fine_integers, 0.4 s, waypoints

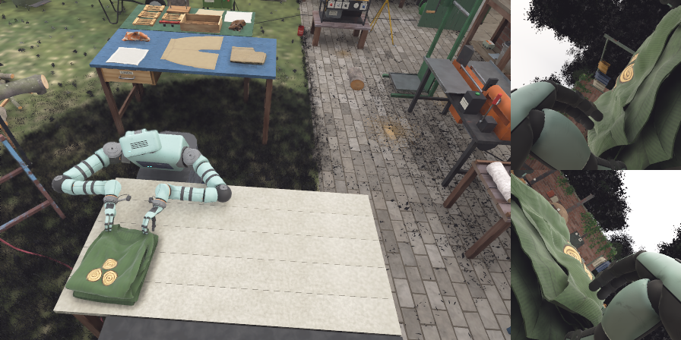R 654 -73 61, 67 0 -74, 71 26 65, 48, tips 12 9 105, 18 69 105, 4 69 105. L 652 112 62, 68 1 -74, -71 25 -66, 48, tips 12 -9 104, 18 -69 105, 3 -70 105. Base. Camera 1439 615 1372, -69 -2 -73, -7 100 4
65361,-7328,6132,15113,19861,5876,4761,1225,913,10455,1769,6934,10534,360,6935,10539,65233,11207,6206,-15284,19617,-5895,4754,1214,-939,10441,1793,-6924,10543,301,-6981,10514,0,0,0

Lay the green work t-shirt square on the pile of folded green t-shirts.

62760,-7359,6698,15114,19867,5857,4739,1230,846,10455,1765,6955,10534,364,6948,10538,62656,11145,6823,-15304,19653,-5822,4787,1233,-945,10441,1789,-6946,10543,306,-6951,10516,3,0,0
